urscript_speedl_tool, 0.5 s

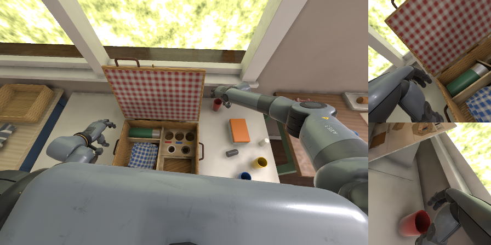R 226 731 544, 14 98 15, -71 0 70, 76, tips 17 0 124, 28 93 125, 6 93 125, -13 40 66. L -364 620 248, 1 99 10, -5 10 -99, 76, tips 17 -1 123, 28 -92 125, 6 -93 124, -17 -93 121. Base. Head 6 63. Camera 1599, 0 89 46, 100 0 0

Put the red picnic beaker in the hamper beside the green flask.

speedl(in_tool([0.005, 0.000, 0.026, 0.00, 0.00, 0.00]), a=5) # right
rq_move(70) # right
set_thumb([0.000, 0.014, 0.002]) # right
set_index([0.000, -0.008, 0.002]) # right
set_middle([0.000, -0.006, 0.000]) # right
set_ring([0.000, 0.000, 0.000]) # right
speedl(in_tool([0.000, 0.000, 0.000, 0.00, 0.00, 0.00]), a=5) # left
rq_move(54) # left
set_thumb([0.000, 0.000, 0.000]) # left
set_index([0.000, 0.000, 0.000]) # left
set_middle([0.000, 0.000, 0.000]) # left
set_ring([0.000, 0.000, 0.000]) # left
set_base([0.000, 0.000, 0.000])
set_head([0.00, 0.00])
